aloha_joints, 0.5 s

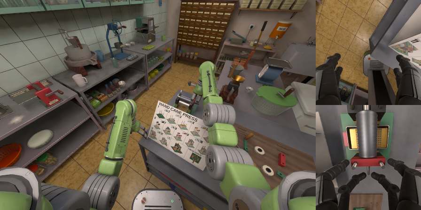R joints 8 52 36 18 48 -131 72, 687 -277 151, 1 1 -100, 85 -53 1, 90, tips 18 -52 146, 18 54 147, -18 14 146, -18 -13 146. L joints -8 -37 97 55 117 151 -145, 435 148 88, 0 0 -100, 0 -100 0, 126, tips 18 74 147, 18 -74 147, -18 -74 147, -18 74 147. Torso joints 671. Base. Camera 115 0 699, 69 1 -72, 1 -100 0
[-0.138, -0.645, 1.684, 0.953, 2.042, 2.643, -2.533, 1.00, 0.018, 0.074, 0.147, 0.018, -0.074, 0.147, -0.018, -0.074, 0.147, -0.018, 0.074, 0.147, 0.134, 0.901, 0.624, 0.305, 0.843, -2.288, 1.260, 0.71, 0.018, -0.052, 0.146, 0.018, 0.054, 0.147, -0.018, 0.014, 0.146, -0.018, -0.013, 0.146, 0.671, 0.000, 0.000, 0.000]

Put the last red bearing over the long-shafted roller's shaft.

[-0.138, -0.644, 1.684, 0.952, 2.041, 2.644, -2.533, 1.00, 0.018, 0.074, 0.147, 0.018, -0.074, 0.147, -0.018, -0.074, 0.147, -0.018, 0.074, 0.147, 0.134, 0.969, 0.692, 0.215, 0.898, -2.368, 1.314, 0.89, 0.019, -0.062, 0.146, 0.018, 0.066, 0.146, -0.018, 0.054, 0.147, -0.018, -0.054, 0.147, 0.671, 0.000, 0.000, 0.000]
